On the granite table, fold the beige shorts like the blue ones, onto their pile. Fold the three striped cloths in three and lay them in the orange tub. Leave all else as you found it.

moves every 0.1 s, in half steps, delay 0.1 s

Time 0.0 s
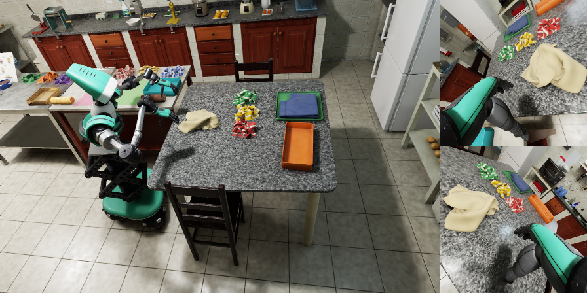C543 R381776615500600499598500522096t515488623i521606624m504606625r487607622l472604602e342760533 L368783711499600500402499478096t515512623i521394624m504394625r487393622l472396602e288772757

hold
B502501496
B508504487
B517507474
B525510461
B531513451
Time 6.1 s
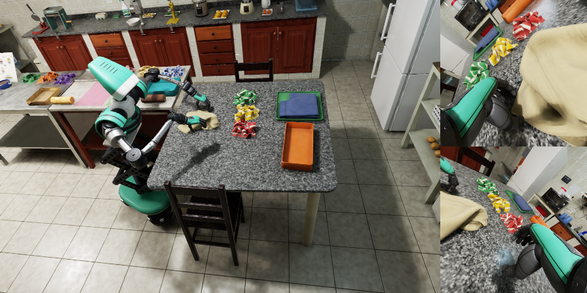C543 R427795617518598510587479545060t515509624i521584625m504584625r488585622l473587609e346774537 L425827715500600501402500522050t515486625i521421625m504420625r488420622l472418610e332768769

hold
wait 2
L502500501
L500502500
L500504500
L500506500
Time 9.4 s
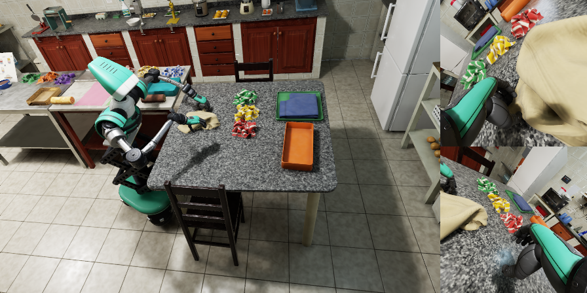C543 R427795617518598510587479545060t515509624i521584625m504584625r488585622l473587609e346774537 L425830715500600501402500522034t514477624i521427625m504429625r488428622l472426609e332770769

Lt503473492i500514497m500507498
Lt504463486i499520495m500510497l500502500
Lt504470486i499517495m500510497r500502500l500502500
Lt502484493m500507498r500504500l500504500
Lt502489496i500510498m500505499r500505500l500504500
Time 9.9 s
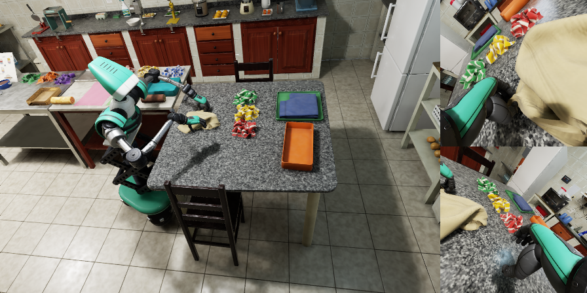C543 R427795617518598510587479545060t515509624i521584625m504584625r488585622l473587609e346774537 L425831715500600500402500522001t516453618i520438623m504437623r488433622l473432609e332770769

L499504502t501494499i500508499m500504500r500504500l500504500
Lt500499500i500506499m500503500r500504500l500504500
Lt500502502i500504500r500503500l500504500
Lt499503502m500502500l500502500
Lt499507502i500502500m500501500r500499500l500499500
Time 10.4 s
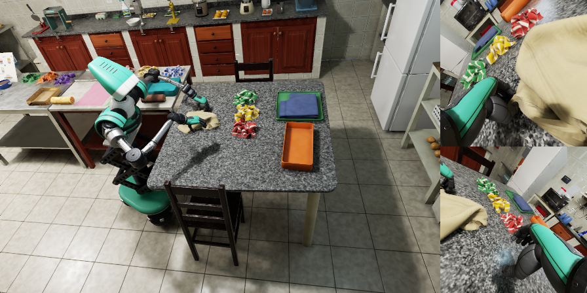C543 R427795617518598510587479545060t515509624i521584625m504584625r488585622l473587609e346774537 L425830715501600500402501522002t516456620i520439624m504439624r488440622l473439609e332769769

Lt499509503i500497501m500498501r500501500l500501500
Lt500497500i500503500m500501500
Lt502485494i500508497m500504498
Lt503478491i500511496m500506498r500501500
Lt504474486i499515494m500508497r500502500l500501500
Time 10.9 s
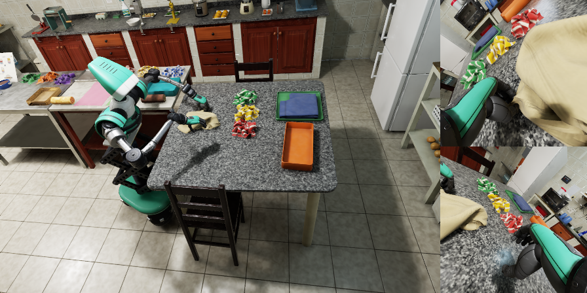C543 R427795617518598510587479545060t515509624i521584625m504584625r488585622l473587609e346774537 L425830715501600500402501522002t516457622i521440624m504440624r488441622l473440609e332769769

Lt504473485i499516494m501508497
Lt504472484i499517493l500501500
Lm501509496l500501500
Li500518493
Lt504472484r500501500l500501500
hold
Li499519493
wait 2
R499494497501498496500 L499490497m500510496l500501500
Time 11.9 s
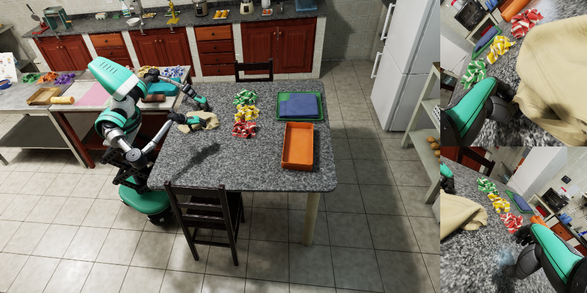C543 R427795617518598510587479545060t515509624i521584625m504584625r488585622l473587609e346774537 L425830715501600500402501522000t516456622i521440625m505441624r488444622l472442609e332769769

R496488494503496492500 L498472495500500500500
R491480490506494489500 L498444493499500497500t504472484r500501500
R486476486508492488500 L497426490498500495500i499520492
R485472484509490486500 L496416488t504471484
R486474485508490484500 L496416486499500496500
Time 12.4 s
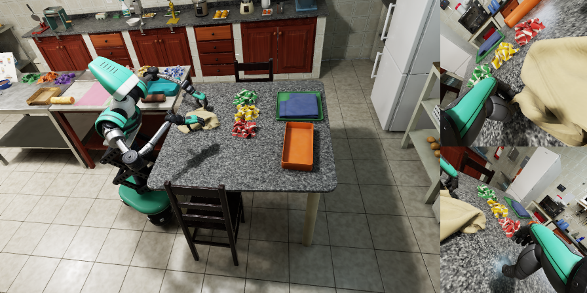C543 R425790615525596515583470548060t515509624i521584625m504584625r488585622l473587609e342773533 L425819713503600499402503522000t517455621i522439625m504441624r488445622l472443609e331766770

R488474487509492486500 L498418487498502493500m500510496l500501500
R486474486510492489500 L498420487496502492500i498522491m500511496r500501500
R486472486512492489500 L497418484497502490500
R486472486512492489500 L499418480498504489500t503472484l500501500
R486474485512492491500 L499420478496504488500i498523490m501511495r500501500
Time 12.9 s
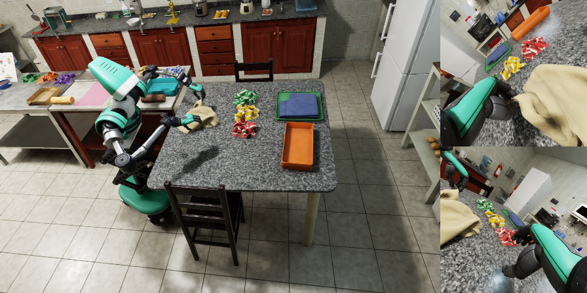C543 R422783612535590526574457551060t515509624i521584625m504584625r488585622l473587609e333772527 L424797709510599498403510523000t517453621i522438626m503442625r488446622l472444609e331761770

R486472485512492491500 L502422477496504488500i498524490l500501500
R486474486513492492500 L502422477496504488500
R488474487513492492500 L502422477498504489500
R488474487512492491500 L504420478496504488500r500501500l500501500
R487476489510492491500e469482485 L504422478495504490500t502472483i493521491
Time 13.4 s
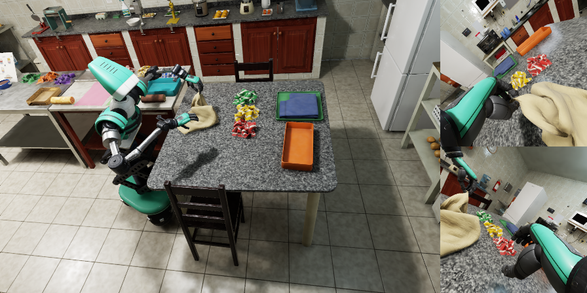C543 R419776609539584538567446551060t515509624i521584625m504584625r488585622l473587609e325770523 L425777703520598494406521526000t518452621i527440626m503443625r488447622l472445609e334763769

R486480497509494493500e474452484 L503428480497502490500
R486482497509498493500e472428484 L502436484497502490500
R491486488508502494500e472436488 L503436486497504490500i497523490m502510496
R496492486e481468493 L503428486498504489500
L500434487497502490500
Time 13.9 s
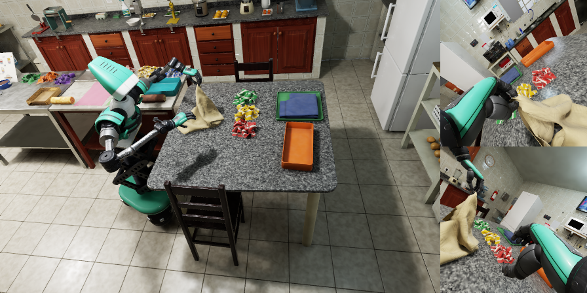C543 R416771607544578545562438548060t515509624i521584625m504584625r488585622l473587609e318759519 L427759699529595491409530528000t519452621i528441626m503443625r488447622l472446609e344767765

L500466494i490519492
L501488498499500497500
hold
Li494522490
hold
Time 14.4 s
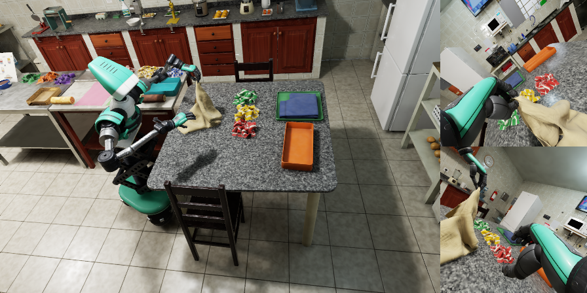C543 R416771607543578545562438548060t515509624i521584625m504584625r488585622l473587609e317757519 L427753697532594490410534528000t517451621i525440626m504444624r488447622l472446609e348767762

L500500500
Li492521491
hold
hold
Li499524490
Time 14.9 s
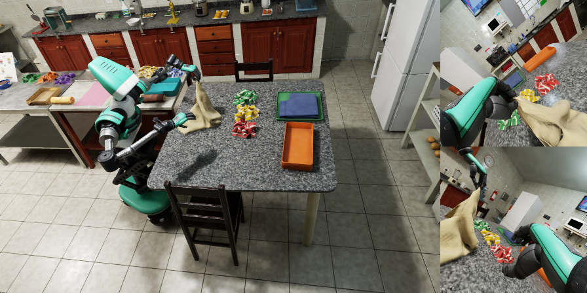C543 R416771607543578545562438548060t515509624i521584625m504584625r488585622l473587609e317757519 L427753697532594490410534528000t516451621i519438626m504445624r488447622l472446609e348767763

hold
Li502525489
hold
hold
hold
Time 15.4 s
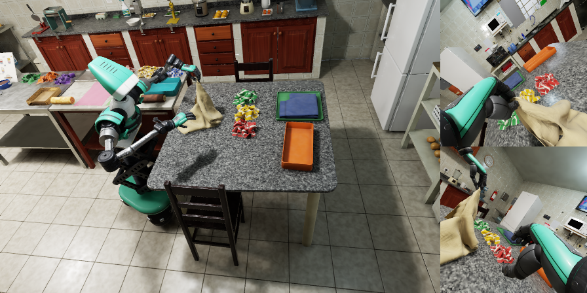C543 R416771607543578545562438548060t515509624i521584625m504584625r488585622l473587609e317757519 L427753697532594490410534528000t517451621i517438626m503445624r488447622l472446609e348767763

hold
hold
hold
hold
hold
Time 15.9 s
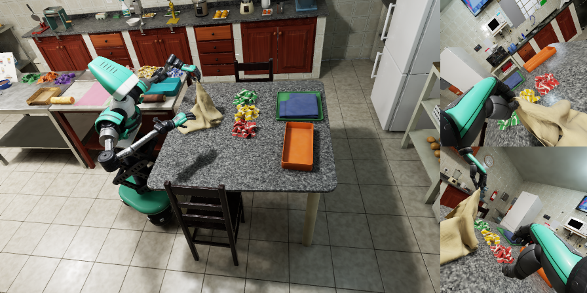C543 R416771607543578545562438548060t515509624i521584625m504584625r488585622l473587609e317757519 L427753697532594490410534528000t517451621i518438626m503445624r488447622l472446609e348767763

hold
hold
hold
hold
hold
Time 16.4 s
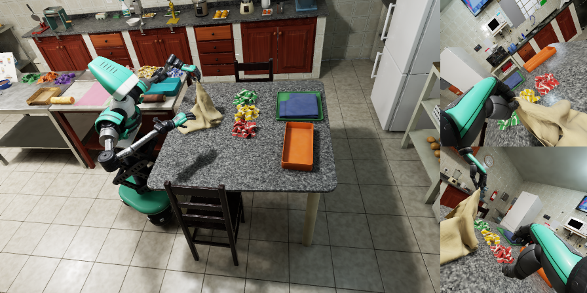C543 R416771607543578545562438548060t515509624i521584625m504584625r488585622l473587609e317757519 L427753697532594490410534528000t517451621i518438626m503445624r488447622l472446609e348767763

hold
L498482499499500497500
L498462499498500495500
L499440497497498490500
L498428495498498489500
L498420495496498486500
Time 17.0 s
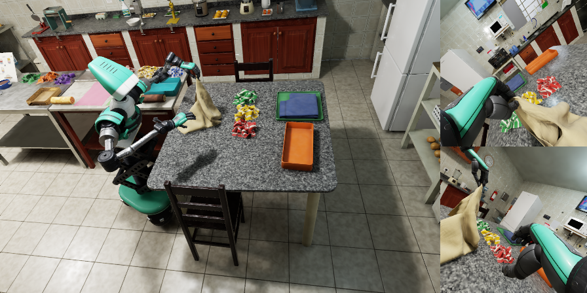C543 R416771607543578545562438548060t515509624i521584625m504584625r488585622l473587609e317757519 L427746697535593489411537527000t517451621i518438626m504445624r488447622l472446609e351766761

L498418493496498486500
L498418495496496486500
L498418495496496486500
L498418495496498486500
L498418495496498486500
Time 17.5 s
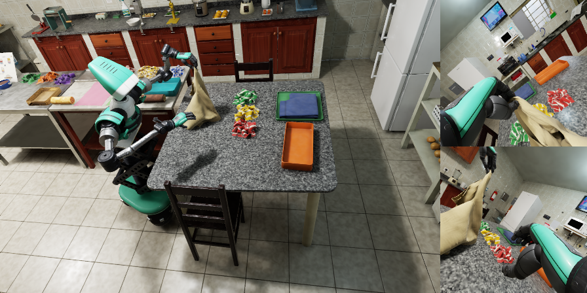C543 R416771607543578545562438548060t515509624i521584625m504584625r488585622l473587609e317757519 L428725696547588487416548524000t517451621i518438626m504445624r488447622l472446609e360760755

L498418495496498488500
L498418495496498488500
L498418495496498486500
L498418493496496486500
L498418495496496486500e512458479
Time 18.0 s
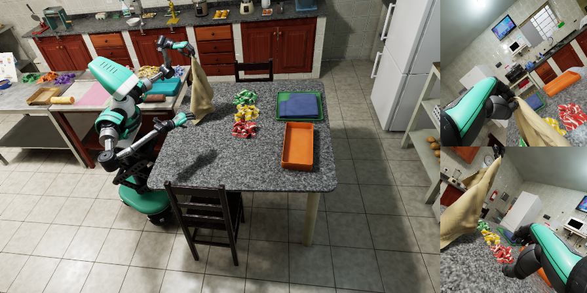C543 R416771607543578545562438548060t515509624i521584625m504584625r488585622l473587609e317757519 L428704694556581486421558521000t517451621i518438626m504445624r488447622l472446609e367751748

L498420495496498486500
L498420495496498486500
L498422495495498485500
L498434495496496488500
L497452497497498490500
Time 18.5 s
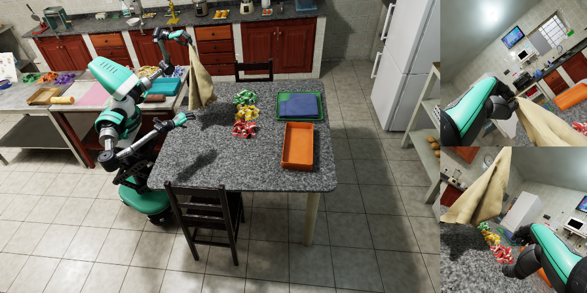C543 R416771607543578545562438548060t515509624i521584625m504584625r488585622l473587609e317757519 L428684693566574485428567517000t517451621i518438626m504445624r488447622l472446609e370740741

L499474497
L499490502
hold
hold
L498498499
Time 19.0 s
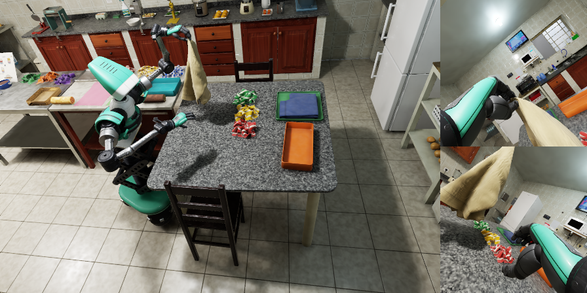C543 R416772607543578545562438548060t515509624i521584625m504584625r488585622l473587609e317757519 L429677692569571484431570515000t517451621i518438626m504445624r488447622l472446609e370736739

hold
hold
L496496499
hold
hold
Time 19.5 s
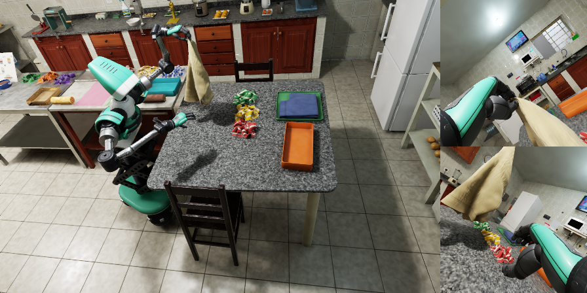C543 R416771607543578545562438548060t515509624i521584625m504584625r488585622l473587609e317757519 L429677692569571484431570515000t517451621i518438626m504445624r488447622l472446609e370736739

hold
hold
hold
hold
hold
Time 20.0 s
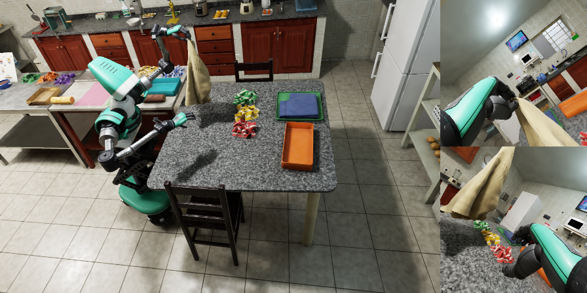C543 R416771607543578545562438548060t515509624i521584625m504584625r488585622l473587609e317757519 L428677692569571484431570515000t517451621i518438626m504445624r488447622l472446609e370736739

hold
hold
hold
hold
hold
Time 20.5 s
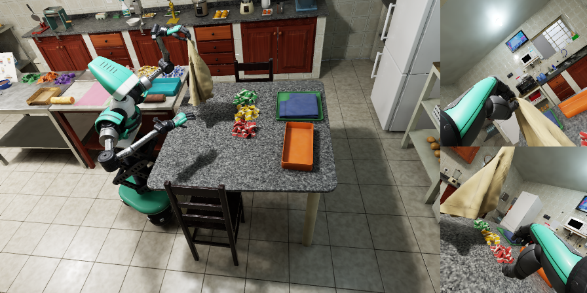C543 R416771607543578545562438548060t515509624i521584625m504584625r488585622l473587609e317757519 L428677692569571484431570515000t517451621i518438626m504445624r488447622l472446609e370736739

hold
hold
hold
hold
hold
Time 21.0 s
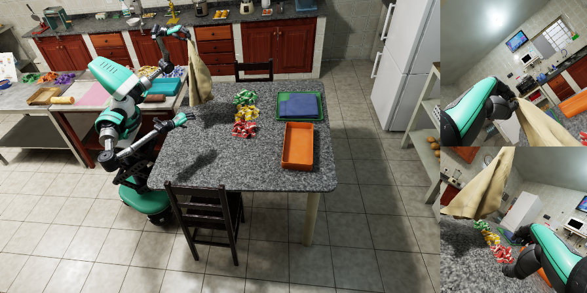C543 R416771607543578545562438548060t515509624i521584625m504584625r488585622l473587609e317757519 L428677692569571484431570515000t517451621i518438626m504445624r488447622l472446609e370736739

hold
hold
hold
hold
hold
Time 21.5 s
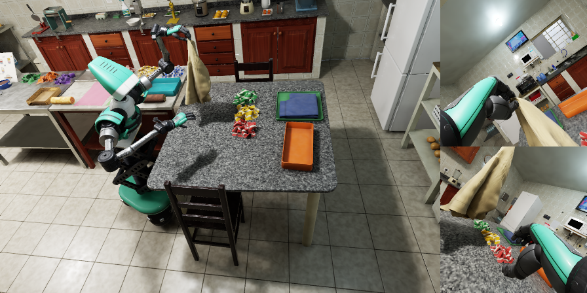C543 R416771607543578545562438548060t515509624i521584625m504584625r488585622l473587609e317757519 L428677692569571484431570515000t517451621i518438626m504445624r488447622l472446609e370736739

hold
hold
hold
hold
hold
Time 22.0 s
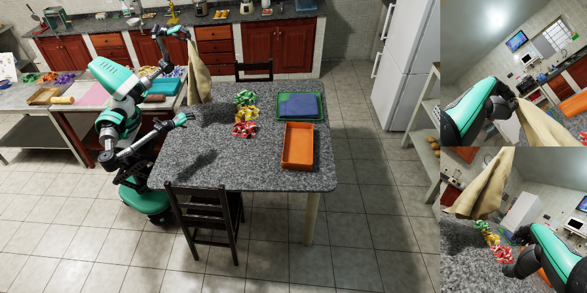C543 R416771607543578545562438548060t515509624i521584625m504584625r488585622l473587609e317757519 L428677692569571484431570515000t517451621i518438626m504445624r488447622l472446609e370736739

hold
hold
hold
hold
hold
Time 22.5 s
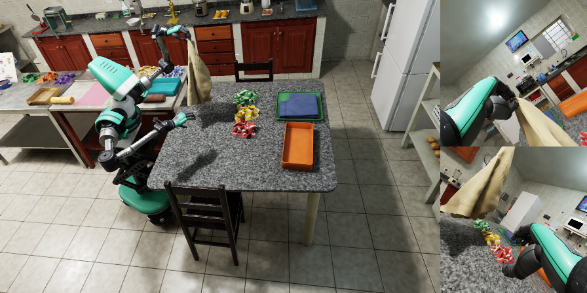C543 R416771607543578545562438548060t515509624i521584625m504584625r488585622l473587609e317757519 L428677692569571484431570515000t517451621i518438626m504445624r488447622l472446609e370736739

hold
hold
hold
hold
hold
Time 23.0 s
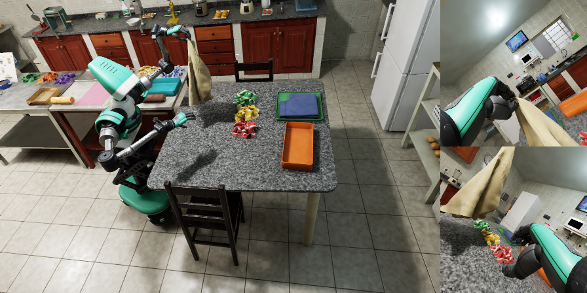C543 R416771607543578545562438548060t515509624i521584625m504584625r488585622l473587609e317757519 L428677692569571484431570515000t517451621i518438626m504445624r488447622l472446609e370736739

hold
hold
hold
hold
hold
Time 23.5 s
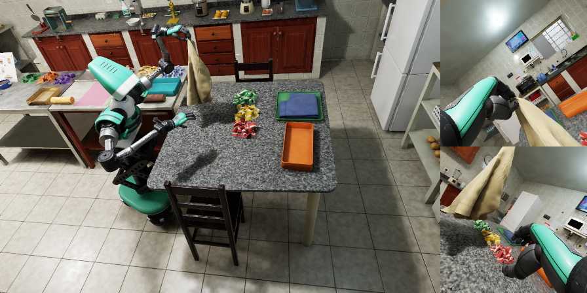C543 R416771607543578545562438548060t515509624i521584625m504584625r488585622l473587609e317757519 L428677692569571484431570515000t517451621i518438626m504445624r488447622l472446609e370736739

hold
hold
hold
hold
hold
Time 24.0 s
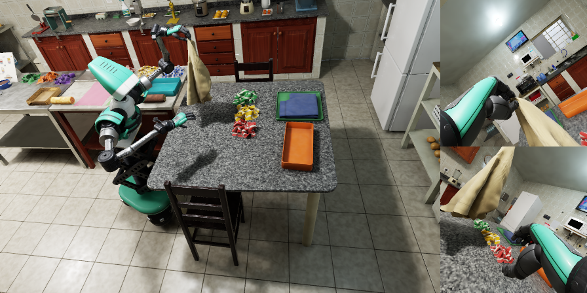C543 R416771607543578545562438548060t515509624i521584625m504584625r488585622l473587609e317757519 L428677692569571484431570515000t517451621i518438626m504445624r488447622l472446609e370736739

hold
hold
hold
hold
hold
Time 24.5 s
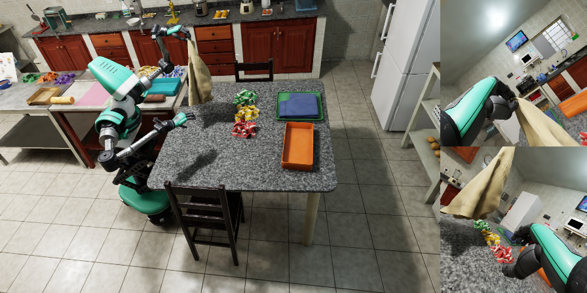C543 R416771607543578545562438548060t515509624i521584625m504584625r488585622l473587609e317757519 L428677692569571484431570515000t517451621i518438626m504445624r488447622l472446609e370736739

hold
hold
hold
hold
hold
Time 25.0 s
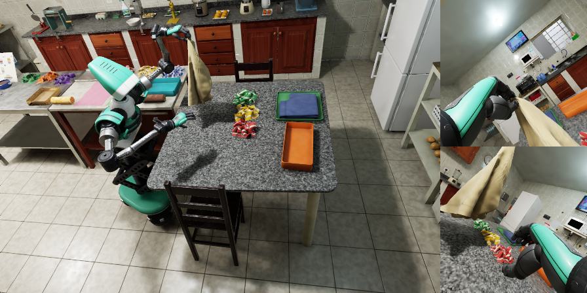C543 R416771607543578545562438548060t515509624i521584625m504584625r488585622l473587609e317757519 L428677692569571484431570515000t517451621i518438626m504445624r488447622l472446609e370736739

hold
hold
hold
hold
hold
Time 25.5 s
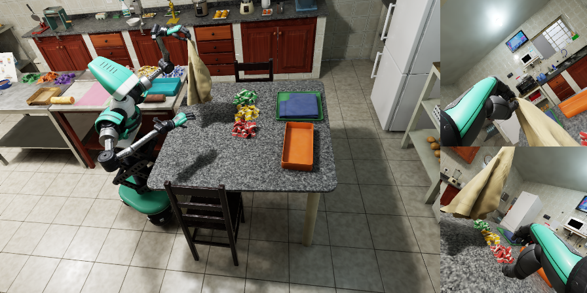C543 R416771607543578545562438548060t515509624i521584625m504584625r488585622l473587609e317757519 L428677692569571484431570515000t517451621i518438626m504445624r488447622l472446609e370736739

hold
hold
hold
hold
hold
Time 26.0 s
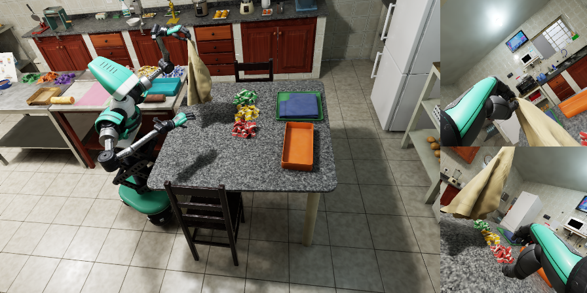C543 R416771607543578545562438548060t515509624i521584625m504584625r488585622l473587609e317757519 L428677692569571484431570515000t517451621i518438626m504445624r488447622l472446609e370736739

hold
hold
hold
hold
hold
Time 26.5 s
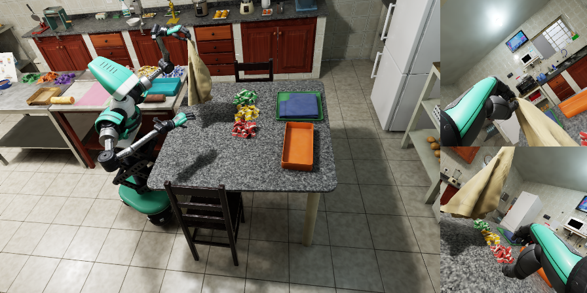C543 R416771607543578545562438548060t515509624i521584625m504584625r488585622l473587609e317757519 L428677692569571484431570515000t517451621i518438626m504445624r488447622l472446609e370736739

hold
hold
hold
hold
hold
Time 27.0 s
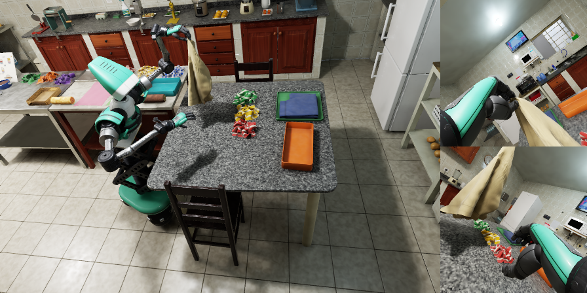C543 R416771607543578545562438548060t515509624i521584625m504584625r488585622l473587609e317757519 L428677692569571484431570515000t517451621i518438626m504445624r488447622l472446609e370736739

hold
hold
hold
hold
hold
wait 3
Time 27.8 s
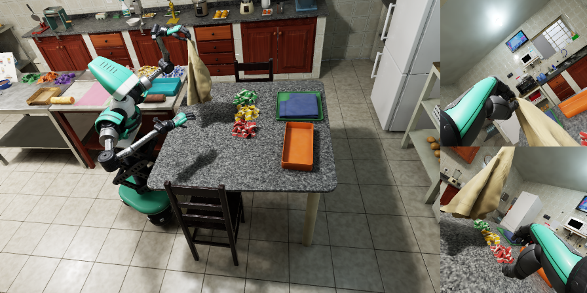C543 R416771607543578545562438548060t515509624i521584625m504584625r488585622l473587609e317757519 L428677692569571484431570515000t517451621i518438626m504445624r488447622l472446609e370736739

hold
hold
hold
hold
hold
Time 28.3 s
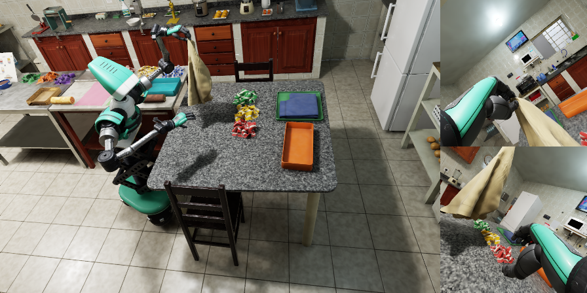C543 R416771607543578545562438548060t515509624i521584625m504584625r488585622l473587609e317757519 L428677692569571484431570515000t517451621i518438626m504445624r488447622l472446609e370736739

hold
hold
hold
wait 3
R497496503506500502500
R495490509513500507500
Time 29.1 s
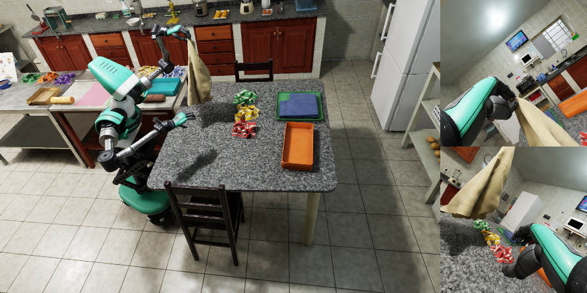C543 R416771607543578545562438548060t515509624i521584625m504584625r488585622l473587609e317757519 L428677692569571484431570515000t517451621i518438626m504445624r488447622l472446609e370736739

R493482514523502512500
R491474520534502518500
R489468526544502524500
R488458528552500531500
R488448528562500539500
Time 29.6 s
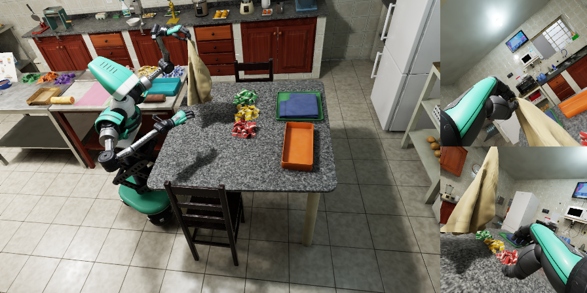C543 R414766611534570563571437532060t515509624i521584625m504584625r488585622l473587609e317758519 L428677692569571484431570515000t517451621i518438626m504445624r488447622l472446609e370736739

R489438524571502544500
R493432519580502550500
R496424511588500557500 L498498499
R504420499594498563500
R511420487599496567500
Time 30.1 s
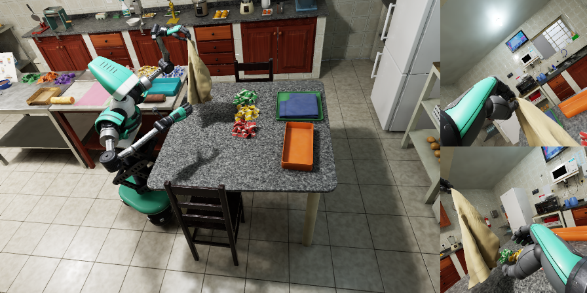C543 R411748618514526596593463496060t515509624i521584625m504584625r488585622l473587609e319759520 L428677692569571484431570515000t517451621i518438626m504445624r488447622l472446609e370736739

R519424475606496572500
R529434461612496578500
R537446450615494581500
R544466441618492585500
R550488437622492586500
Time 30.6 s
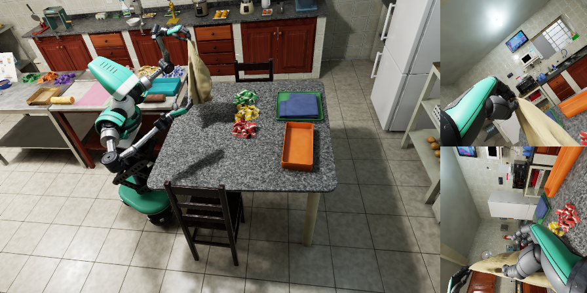C543 R417727610522444580593536499060t515509624i521584625m504584625r488585622l473587609e321762520 L428677692569571484431570515000t517451621i518438626m504445624r488447622l472446609e370736739

R551512435624492587500
R548536436626494587500
R542556441623498589500
R534574446622502588500
R523588449618508587500
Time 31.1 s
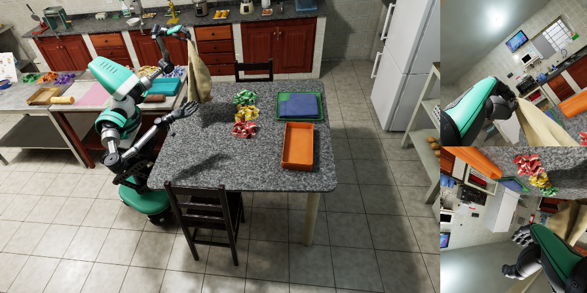C543 R431729593569429511553561559060t515509624i521584625m504584625r488585622l473587609e322765521 L428677692569571484431570515000t517451621i518438626m504445624r488447622l472446609e370736739

R512596449613514583500
R499598449605520580500e488512498
R486596450598526577500e484512497
R473590452588530574500e480506495
R464578453581532569500e477502494
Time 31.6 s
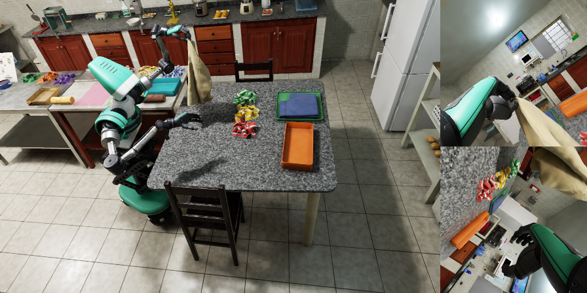C543 R435759576591521464536502593060t515509624i521584625m504584625r488585622l473587609e320768521 L428677692569571484431570515000t517451621i518438626m504445624r488447622l472446609e370736739

R458566457575532563500e475498493
R454554462567532558500e475496493
R452542468557530554500e477494494
R451530476550526550500e479494495
R453520483546524544500e480494495
